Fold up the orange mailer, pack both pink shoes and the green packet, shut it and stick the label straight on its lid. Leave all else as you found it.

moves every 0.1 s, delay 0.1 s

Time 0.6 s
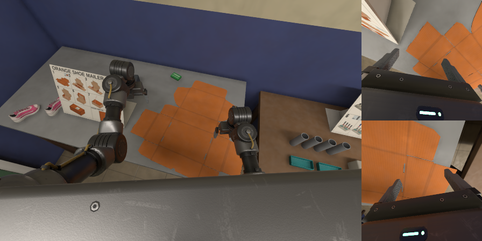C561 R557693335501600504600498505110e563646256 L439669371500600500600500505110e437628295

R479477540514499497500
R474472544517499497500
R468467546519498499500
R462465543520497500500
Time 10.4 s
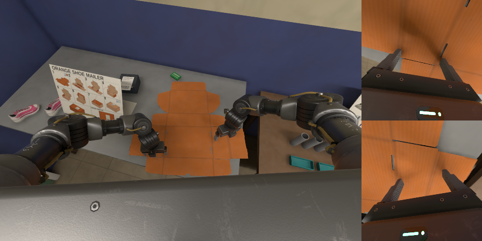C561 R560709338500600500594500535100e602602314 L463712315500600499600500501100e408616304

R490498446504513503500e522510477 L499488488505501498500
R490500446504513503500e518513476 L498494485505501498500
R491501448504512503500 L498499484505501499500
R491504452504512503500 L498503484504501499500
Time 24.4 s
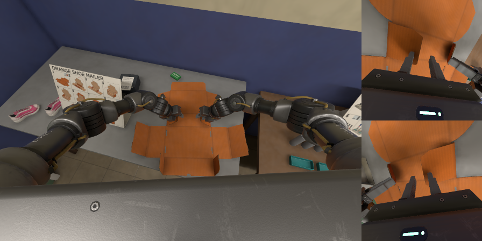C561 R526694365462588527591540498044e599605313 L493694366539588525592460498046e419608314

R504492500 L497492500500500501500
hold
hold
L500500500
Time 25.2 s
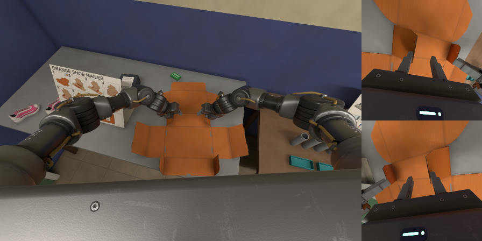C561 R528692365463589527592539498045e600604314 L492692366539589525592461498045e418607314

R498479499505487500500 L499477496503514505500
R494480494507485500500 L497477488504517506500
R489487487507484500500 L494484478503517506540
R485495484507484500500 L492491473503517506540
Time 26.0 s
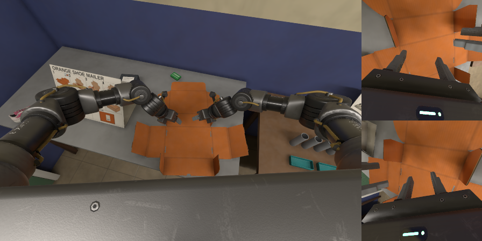C561 R519687356453585524583534543045e603601314 L487683350533593517586478454082e409599317

R484508481507484500540e494504501 L493501470503517506500
R483508481507484500540 L491501470503517506500
R484508482507484500533 L491500471503517506500
R484509482506484500500 L492500471503517506500
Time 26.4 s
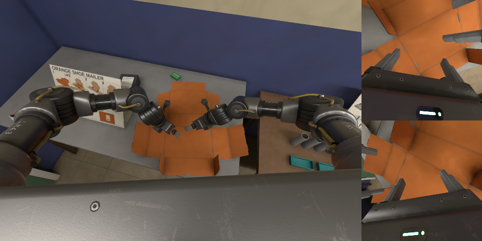C561 R511691347447582520568528568105e600604314 L483683335528595514570489430105e405598317

R484509482506484500500 L492501471503517506500e499496502
R485509481506484500500 L492501472503516506500e500496502
R484509482507484500500 L492501472503516506500e501498502
R484511483507484499500 L492501470503517506500e502499501
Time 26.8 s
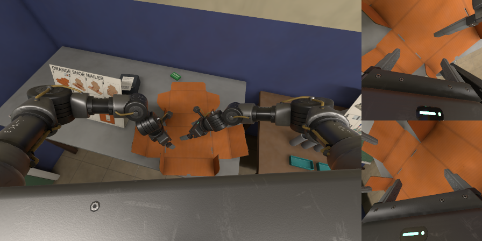C561 R505694340443581515552521583110e597606314 L480683324523596512554498416105e404597317

R484514486506485499500 L491501471503517506500
R484516490506485500500 L491501472503517506500
R486519493507484500500 L492502472503516506500
R487520497507484500500 L492504472503517506500
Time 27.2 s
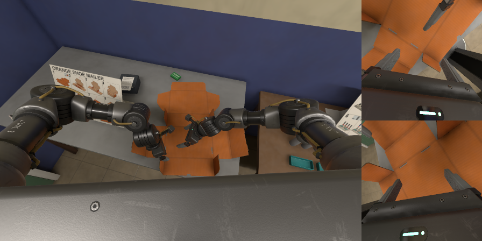C561 R498701334441580509531512594110e590609314 L476684312518598512530506405105e406597317

R487521498507484500500 L493508473503517506500
R487521499506484500500 L494516479503517507500
R488521499506486499500 L495523486503515506500
R491516499504491499500 L497529493502509503500e504515492
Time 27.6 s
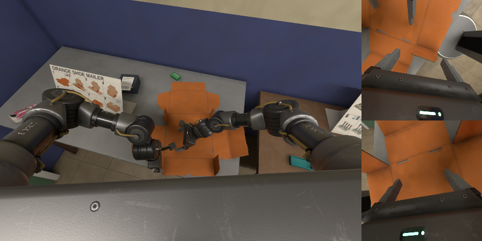C561 R492710334439580502507502600110e580613315 L474689302512598513504512401105e410601317

R493511499 L499529499
R497508500 L500512509
R499509500 L500492518499500500500
L500480527
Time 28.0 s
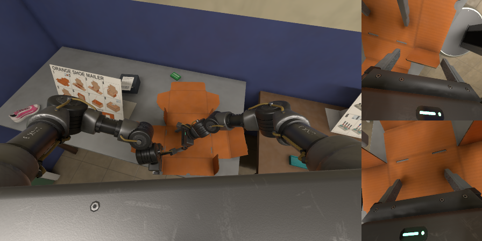C561 R490713335439580501501500600110e574614316 L473697304511598514499514401105e410605315

L500478534498500500493
L500482541498500500500
L500487546498500500485
L500497547497500500500e504483509
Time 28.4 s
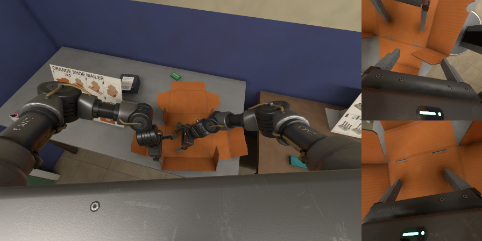C561 R490713335439579501501500600110e574614316 L473688317511599508498509400098e409596320

L500507547496500500493
L500516546496500500500
L500518541496500500500
L499500534501497501500
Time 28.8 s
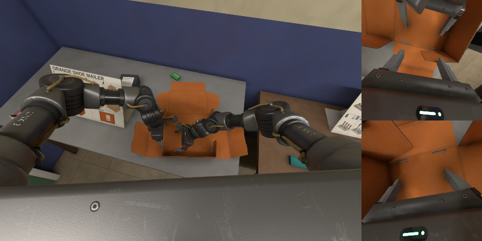C561 R490713334439579501501500600110e573615316 L474691335510599501498501400085e413592323

L500478531508494502505
L502475535511493502500
L504486542510493502500
L505497546509493502500e520493506
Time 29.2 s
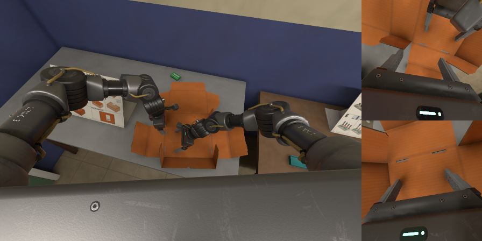C561 R490713335439579501501500600110e574615316 L474684350507599511506511401090e417588326

L506502548510493502500
L507504547510494502500
L506504543509494502500
L503503527506496502500
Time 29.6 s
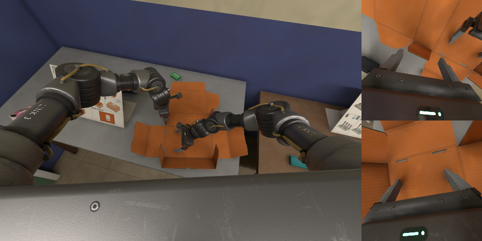C561 R490713334439579501501500600110e574614316 L477684369502597525515525404090e426586327

hold
L499502502
hold
L499505502
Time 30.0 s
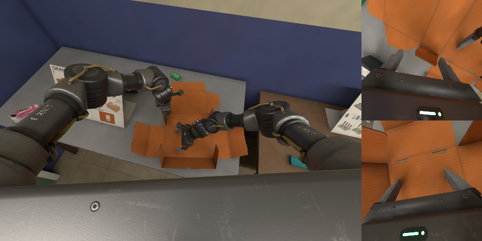C561 R490713335439579501501500600110e574614316 L478685373500596529517529406090e431587327

L498523502
L498542501
L498544500
L499535500
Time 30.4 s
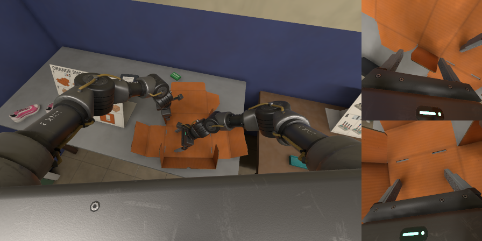C561 R490713334439579501501500600110e574614316 L477696373500596529517528406090e435593324

L499516492
L499499483499500499500e485496503
L497485479497500499500
L498480473495500500500
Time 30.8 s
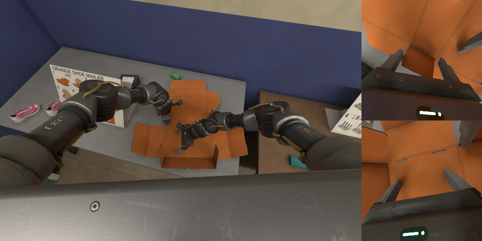C561 R489713334439579501501500600110e573615315 L477700369501596529517528406091e435598322

R499510500 L499479467494500500500
L499482462493500500500
L499488457493499500500
L499494455494497500500e488501499
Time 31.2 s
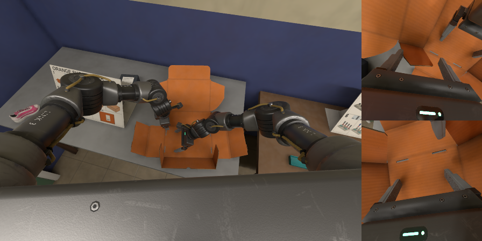C561 R489713335439579501501500600110e573615315 L477691355501597522517522404091e426593324

L499503456494495499500e492507496
L500510459494495499500e494513493
L500515464495496499500e498516492
L500517473496497500500
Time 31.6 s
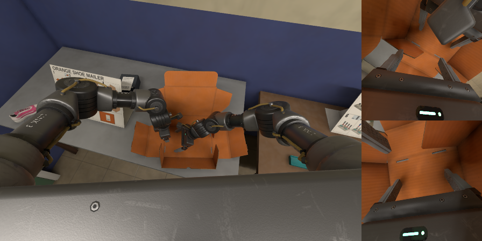C561 R490713335439579501501500600110e574614316 L477692337501599516523516404091e422595323

L499512485
hold
hold
hold
R511491499e515490505 L500504500
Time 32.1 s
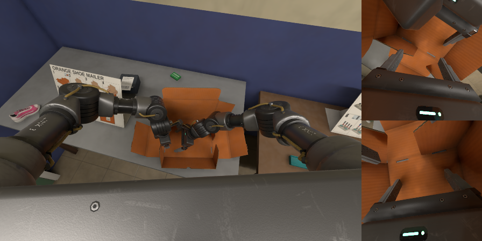C561 R489713335439579501501500600110e574614316 L477695332500599515525515404091e422599321

R523472499e534477511 L501504499
R529457501501501495500
R533456500501501490500
R533457498502501489500
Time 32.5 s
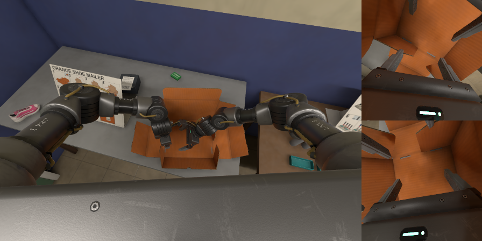C561 R500700333444583502502499600110e588602320 L478695331500599515525515404090e422599320

R534460495502501488500
R538468486501501488500e524468507
R541477478501501488500e522474503
R544484470502501487500e520481499
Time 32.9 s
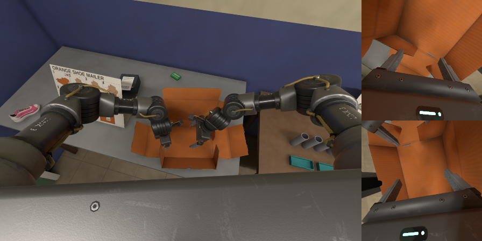C561 R515685329459591505503496600110e600589323 L478695331500599515525515404090e423599320

R544489467502501487500e516486498
R543493466502501488500e513490497
R541497468502501488500
R533515480501501487500
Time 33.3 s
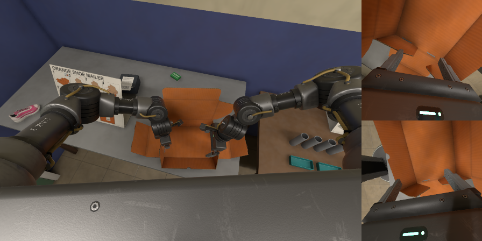C561 R531681317474596509503492600110e605585322 L478695331500599515525515404091e423599320

R522531496501501488500
R511526518499501492500
R504511534497500497500
R501503538496500500500
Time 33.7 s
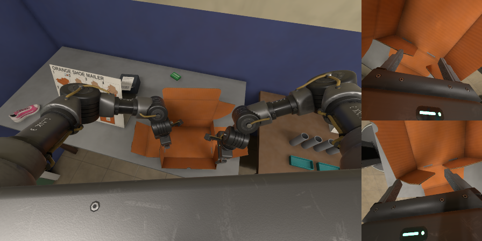C561 R541689315489599510503491599110e602589322 L478695331500599515525515404090e423599320

R502507538497500500500e493492507
R502513536497499500500
R501518532497499500488
R501516518
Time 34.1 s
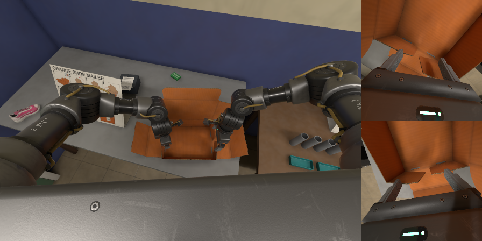C561 R542690330490599501502499600110e599584326 L478695332500599515525515404091e423599321

R501512505
hold
hold
hold
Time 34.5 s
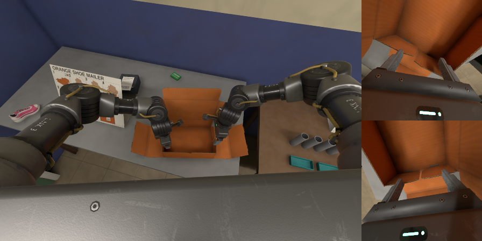C561 R542693336489599501502500600098e597585326 L478695331500599516525515404091e423599321

hold
L492492499495493496500
L482482499492487492460
L473481501491484491460
L469487502491484491460
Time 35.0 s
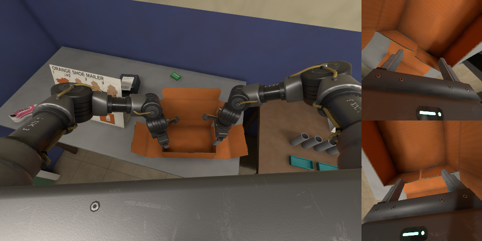C561 R541693335489599501502500600098e597585326 L474691331504599510535508407087e415597320

L468494503492484491460
L468499503493484491460
L467501504493484491460
L467502504492485491471e464496482
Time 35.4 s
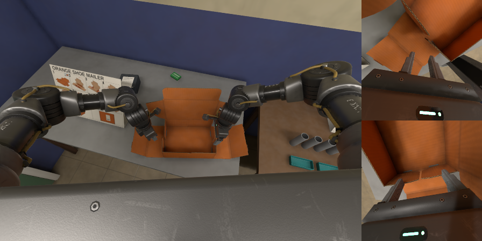C561 R542693335490599501502500600098e597585326 L460688332516599501557492418029e395596314

L467502504492484492500
L467501504493484492500
L467501504493484491500
L467502504492484491500
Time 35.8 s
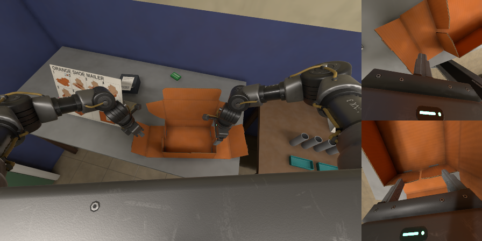C561 R542693335490599501502500600098e597585326 L446689333529596495572475435000e381595306

L467504505492484492500
L468507505493484492500
L473514504493484491500
L480522502493485491500
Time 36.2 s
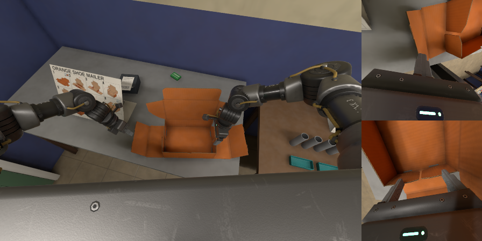C561 R542693335490599501502500600098e597585326 L431690335542590493581459458000e372595298

L488529502493484492500
L495533502493484492500
L503533501493484492500
L511531501493485493500
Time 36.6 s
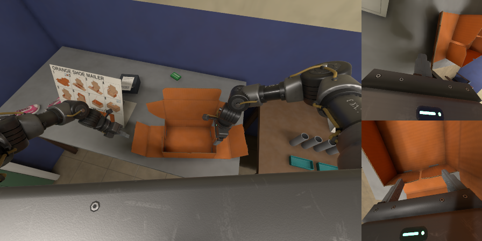C561 R542693335490599501502500600098e597585326 L425702336555583495581445483000e374603294

L522522500496491496500
L533511500499497498500
L543501500e510507502
L548494499500500500520e507504503
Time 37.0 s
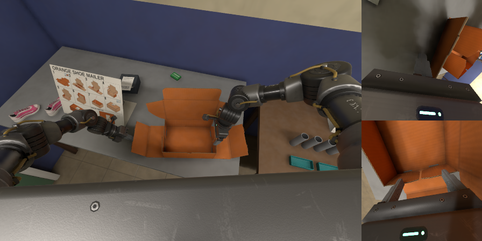C561 R542693335490599501502500600098e597585326 L434712336562578498578438498000e383612293

L532482500
L516472500500500500540
L515470500500500500528
L522472500500500500536
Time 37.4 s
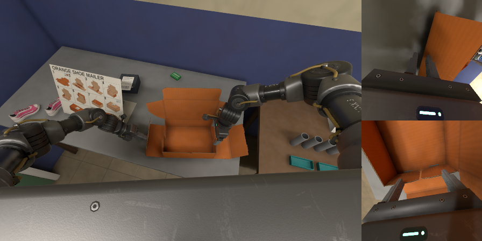C561 R542692335490599500502500600098e597585326 L447704336562579498579438499028e382610294

L529478500
L533486500500500500515
L535493500
L532497500
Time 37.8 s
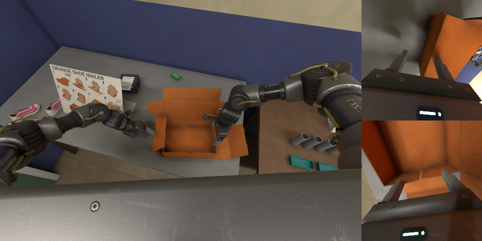C561 R542692335490599500502500600098e597585326 L459695336562579499579438499070e382609295

L520501501
hold
hold
hold
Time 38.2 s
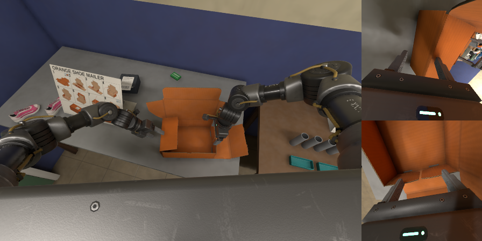C561 R542692336490599501502500600098e597585326 L467694336562578498578438499071e386611297

L517495501500500501479e507498507
L533489500500501502493
L533499500500501507500
L522515500500500514500
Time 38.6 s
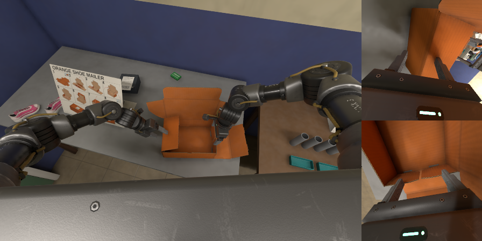C561 R542692335490599501502500600098e598585326 L476691335561579498579439498063e393612301

L514521500501500517500
L507522500501500519491
L502519500500500519500
L498515501500500519478
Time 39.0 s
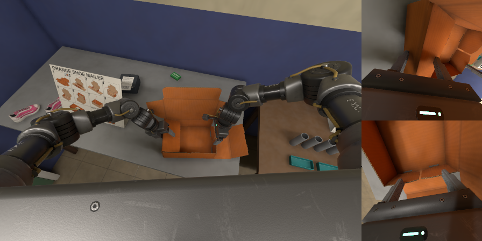C561 R542692335490599501502500600097e597585326 L481699335539592499592461498058e407612307

L499514501500500519500
R501508497 L501512500500500518500
L500514500501500518500
L498516500501500518493
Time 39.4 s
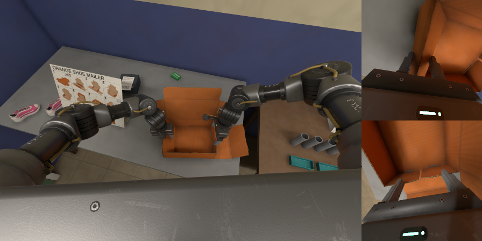C561 R542692335490599501502500600097e597585326 L479703336514599499599486498042e419611312

L491516501500500518494
L487515501500500517492
L486512500500500514500
L488508500500500510490
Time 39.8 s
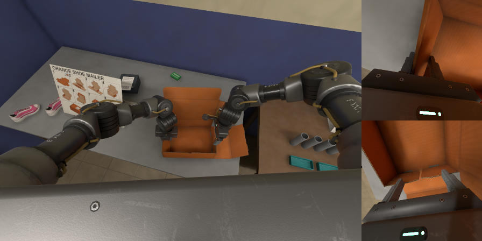C561 R542692336489599501502500600097e597585327 L476708336488599501599512497036e436611313

L493505500499500505490
L496504500499500503490
L498504500500500502490
hold
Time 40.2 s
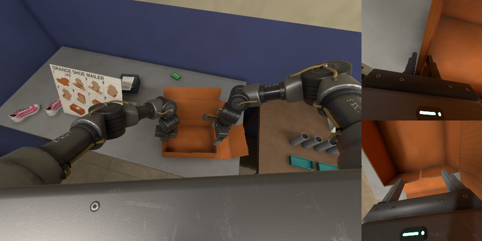C561 R542692336490599501502500600097e597585326 L474710336481598501598519497025e440611313

L499507500
L499511500
L499517500e518502496
L499522500499500503509e521504494
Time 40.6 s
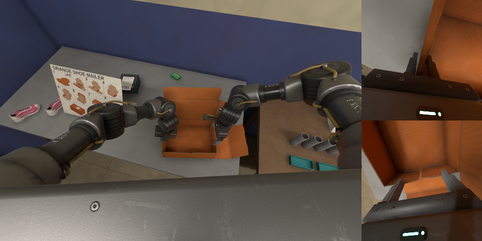C561 R542692336490599501502499600097e597585327 L474711337483598501598517497023e439611313

L499518500499500504500
L499516500
hold
hold
